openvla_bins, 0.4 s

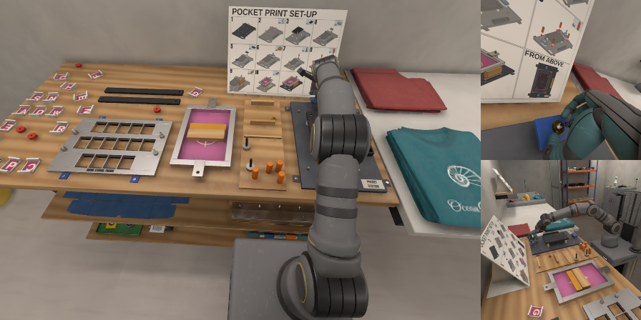R 301 -227 783, -8 47 88, 80 -49 34, 17, tips 14 18 91, 14 60 91, 5 37 61. Base. Head 3 54. Camera 543, 0 -58 -81

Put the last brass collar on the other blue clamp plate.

107 120 103 127 103 93 51 128 129 128 128 128 128 128 128 129 128 128 128 128 128
